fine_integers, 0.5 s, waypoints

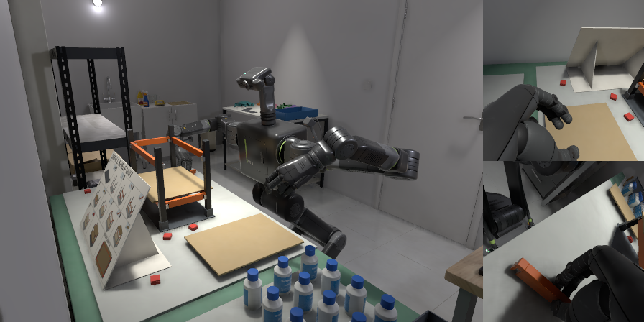R 236 -434 30, 20 4 -98, -22 98 0, 6, tips 15 34 124, 24 55 125, 6 54 125, -9 40 61, -19 36 57. L 297 372 242, 7 -64 -77, -99 -11 0, 29, tips 15 -25 125, 24 -69 126, 7 -69 125, -10 -40 66, -21 -39 60. Base. Camera 867 1055 598, -53 -79 -30, -83 55 0
23608,-43378,3010,-3193,29212,319,572,1520,3379,12420,2423,5460,12546,625,5442,12540,-943,4024,6107,-1916,3632,5666,29673,37242,24160,19225,-17297,6999,2936,1486,-2455,12466,2373,-6909,12577,658,-6872,12522,-991,-3981,6576,-2128,-3895,5958,0,0,0

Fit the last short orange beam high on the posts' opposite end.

27668,-42327,18022,-2798,26289,6404,0,1703,5361,11662,2165,4419,12137,505,4470,12075,-960,4039,6065,-1843,3627,5692,29664,37211,24173,19217,-17282,6995,2933,1485,-2436,12465,2371,-6865,12579,660,-6877,12520,-974,-3987,6557,-2101,-3904,5950,-5,-3,1
